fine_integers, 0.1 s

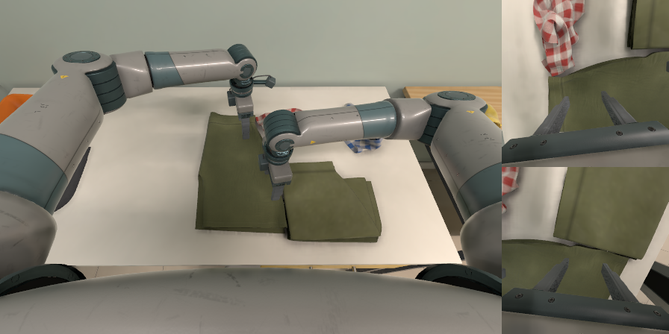R 427 -67 882, 0 0 -100, -98 -18 0, 81. L 658 24 883, 1 -1 -100, -98 -18 -1, 78. Base. Head 0 60. Camera 124 -1 1517, 50 0 -87, 0 -100 0
42721,-6660,88245,24105,-20100,16,8096,65753,2439,88309,-24091,20112,-186,7836,0,0,0,-7,10458

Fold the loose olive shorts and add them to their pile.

43273,-6822,89360,23649,-20622,-1,7296,64050,7535,89333,-23745,20620,-61,7236,-1,10,-4,-15,10456
